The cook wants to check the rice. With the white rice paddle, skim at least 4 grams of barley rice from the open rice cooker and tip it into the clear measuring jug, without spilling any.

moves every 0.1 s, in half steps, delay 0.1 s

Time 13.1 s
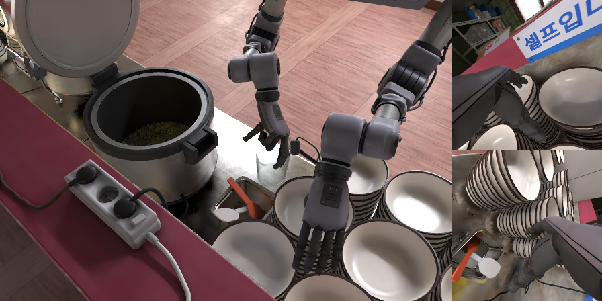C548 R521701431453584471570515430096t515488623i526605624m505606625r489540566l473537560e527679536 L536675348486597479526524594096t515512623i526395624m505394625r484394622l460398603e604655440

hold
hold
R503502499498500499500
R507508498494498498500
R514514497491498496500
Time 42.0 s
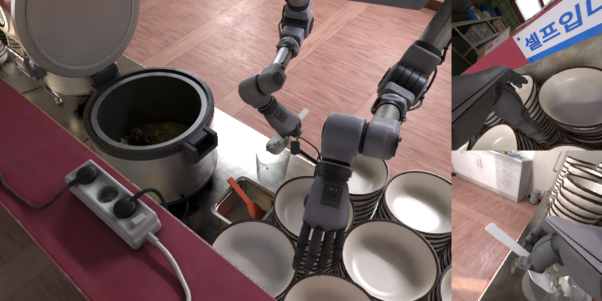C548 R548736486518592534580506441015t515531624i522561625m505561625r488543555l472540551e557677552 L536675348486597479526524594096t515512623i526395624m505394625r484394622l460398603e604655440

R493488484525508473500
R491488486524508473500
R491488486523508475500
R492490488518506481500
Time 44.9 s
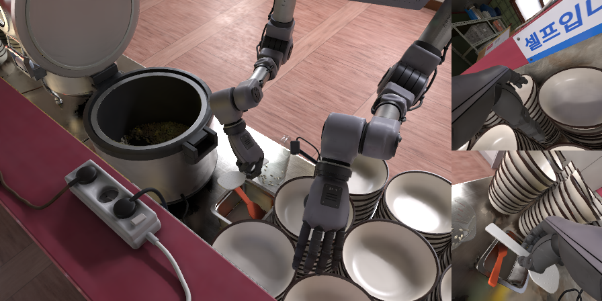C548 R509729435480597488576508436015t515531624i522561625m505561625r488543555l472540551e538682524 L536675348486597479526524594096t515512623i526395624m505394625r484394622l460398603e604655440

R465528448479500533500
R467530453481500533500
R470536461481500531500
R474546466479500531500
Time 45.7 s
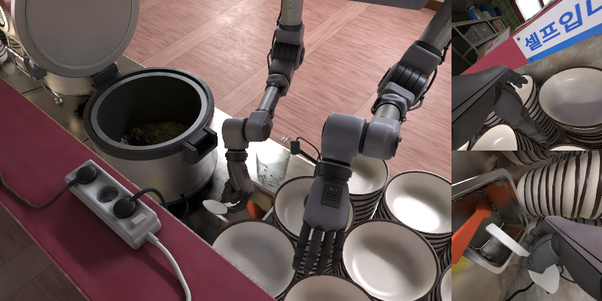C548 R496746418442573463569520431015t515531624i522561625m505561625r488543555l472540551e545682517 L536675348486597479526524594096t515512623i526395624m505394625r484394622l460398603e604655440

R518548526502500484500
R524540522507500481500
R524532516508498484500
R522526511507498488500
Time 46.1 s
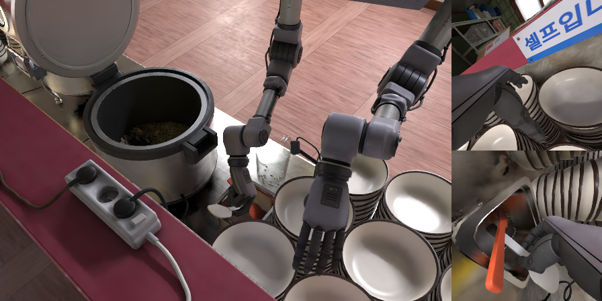C548 R499757423448577463571514431015t515531624i522561625m505561625r488543555l472540551e544682518 L536675348486597479526524594096t515512623i526395624m505394625r484394622l460398603e604655440

R519518507506500490500
R517514507507500494500
R509508504503500497500
hold
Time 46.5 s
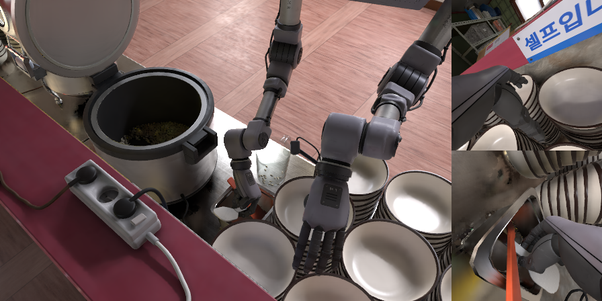C548 R504763426455583468572512432015t515531624i522561625m505561625r488543555l472540551e544682517 L536675348486597479526524594096t515512623i526395624m505394625r484394622l460398603e604655440

hold
hold
Rt501512497i499493498m500495498l500501500
Rt500504499i500498499m500498499l500501500
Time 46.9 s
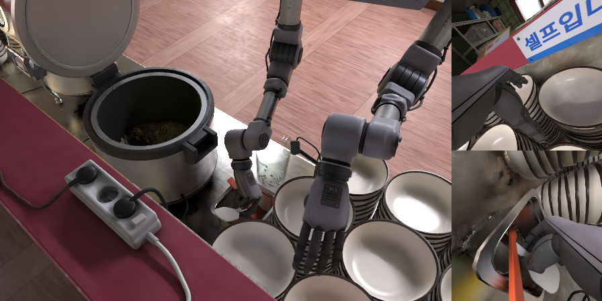C548 R505763426456584468572512432015t515531624i522561625m505561625r488543555l472540551e544682517 L536675348486597479526524594096t515512623i526395624m505394625r484394622l460398603e604655440

Rt500499500i500501500m500501500l500499500
Rl500499500
Rt500499500i500501500m500501500
Ri500501500m500501500
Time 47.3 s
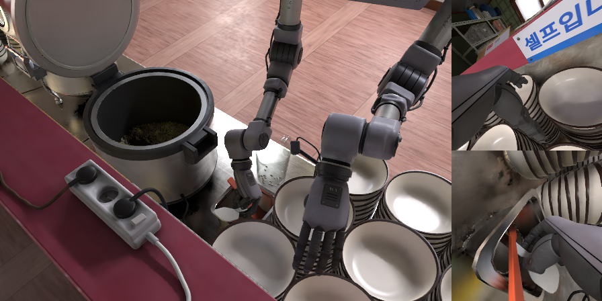C548 R505763426456584468572512432018t515529624i522562625m505562625r488543555l472539551e544682517 L536675348486597479526524594096t515512623i526395624m505394625r484394622l460398603e604655440

Rt500497500i500503500m500503500
Rt500494500i501507500m500507500r500499503l500499502
Rt500491500i501510500m500510500r500497506l500499504
Rt500489500i501511500m500511500r500497507l500499506
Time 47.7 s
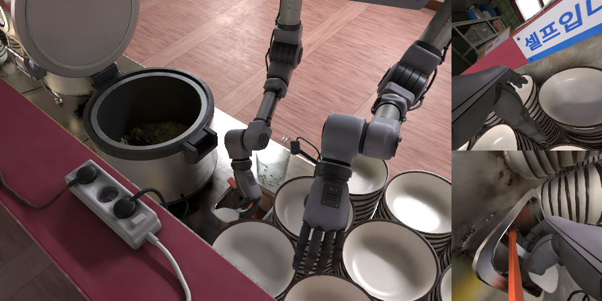C548 R505763426456584468572512432027t515525624i522567625m505567625r488542557l473539552e544682517 L536675348486597479526524594096t515512623i526395624m505394625r484394622l460398603e604655440

Rt500489500i501511500m500511500r500498506l500500506
Rt500490500i501510500m500510500r500500505l500499504
Rt500494500l500499503
hold
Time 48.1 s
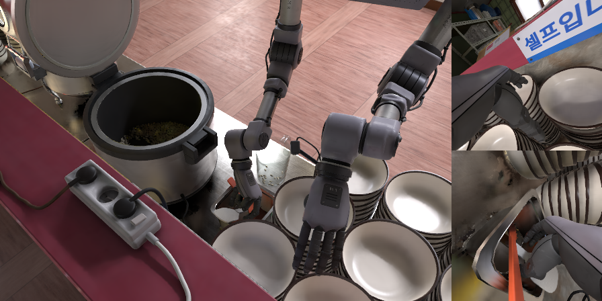C548 R505763426456584468572512432053t515513624i524580626m505580625r489540564l473538558e544682517 L536675348486597479526524594096t515512623i526395624m505394625r484394622l460398603e604655440

Rr500500501l500500501
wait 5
R500498500
R502490501
R504478501
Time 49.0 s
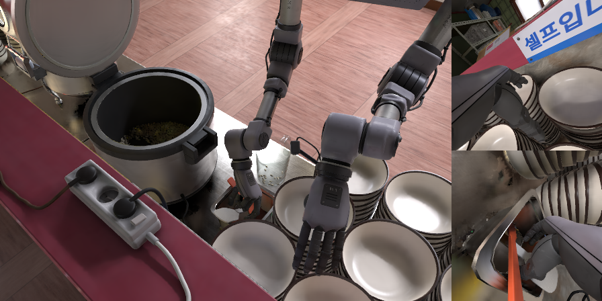C548 R505763426456584468572512432056t515511624i524582626m505582625r489540566l473537560e544682517 L536675348486597479526524594096t515512623i526395624m505394625r484394622l460398603e604655440

R506458502
R509440504
R516426508
R522420515
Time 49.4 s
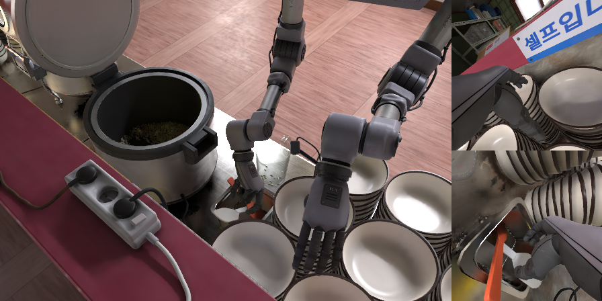C548 R507752427456584468572512432056t515511624i524582626m505582625r489540566l473537560e547682521 L536675348485597479526524594096t515512623i526395624m505394625r484394622l460398603e604655440

R525416518
R524420520
R519438516
R513462510
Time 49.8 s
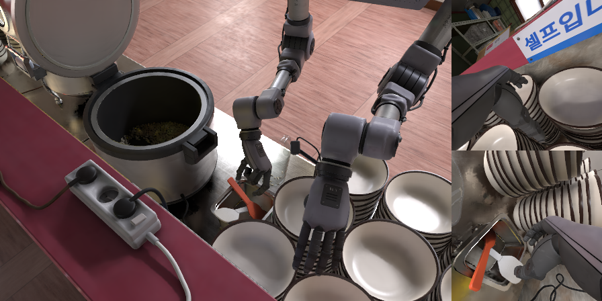C548 R512734431456584468572512432056t515511624i524582626m505582625r489540566l473537560e555682528 L536675348486597480526524594096t515512623i526395624m505394625r484394622l460398603e604655439

R507482505
R502494501
hold
hold
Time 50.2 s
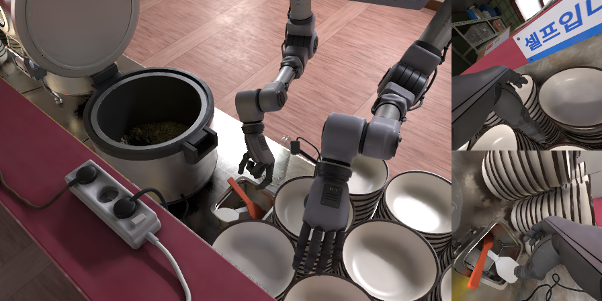C548 R513730432456584468572512432056t515511624i524582626m505582625r489540566l473537560e557681529 L536675348486597479526524594096t515512623i526395624m505394625r484394622l460398603e604655440

hold
hold
hold
hold
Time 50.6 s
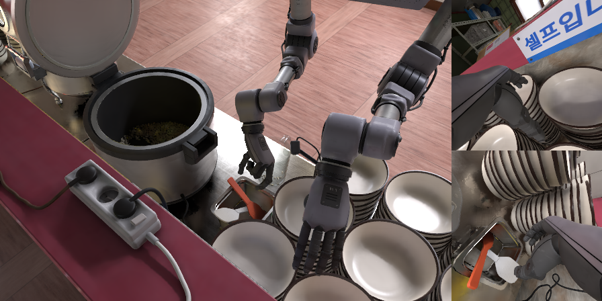C548 R513731432456584468572512432056t515511624i524582626m505582625r489540566l473537560e557681529 L536675348486597479526524594096t515512623i526395624m505394625r484394622l460398603e604655440

hold
hold
hold
hold
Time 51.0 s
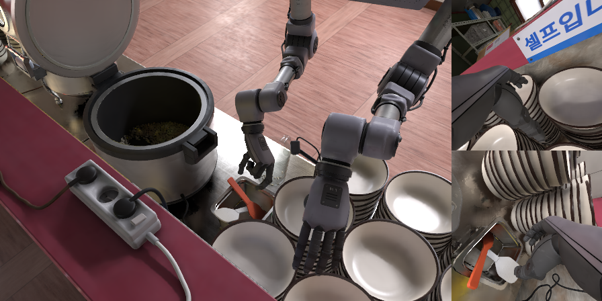C548 R513731432456584468572512432056t515511624i524582626m505582625r489540566l473537560e557681529 L536675348486597479526524594096t515512623i526395624m505394625r484394622l460398603e604655440

done
